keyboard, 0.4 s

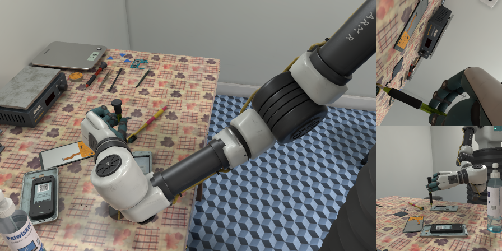R -148 458 553, 30 21 93, -95 -1 31, 4, tips 14 37 124, 24 56 125, 6 57 125, -10 37 58, -21 40 53. Camera 577, 1 65 76, 100 -1 0

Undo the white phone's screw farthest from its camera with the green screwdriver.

> d5 r1 w2 q35 x4
